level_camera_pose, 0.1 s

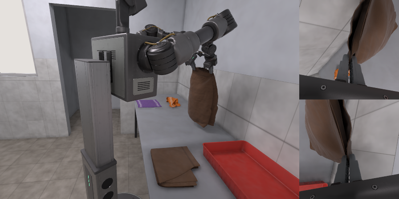R 485 107 1121, 41 78 47, 61 -62 50, 4. L 385 96 1233, 52 78 35, -57 62 -53, 5. Base. Camera 638, 1 30 95, 100 -4 0
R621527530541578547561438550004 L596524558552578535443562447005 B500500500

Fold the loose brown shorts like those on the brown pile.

R627529535544576548559435548000 L602526563554575538445566448000
